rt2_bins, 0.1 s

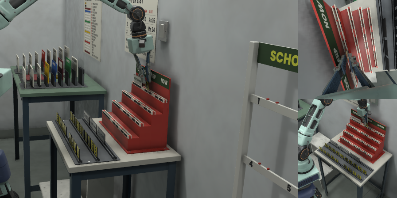R 660 192 242, 20 5 -98, -94 -29 -21, 12. Base. Camera 509 -1495 572, 10 97 -24, 99 -9 5

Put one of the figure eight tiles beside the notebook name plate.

0 124 129 132 128 128 128 233 128 128 128
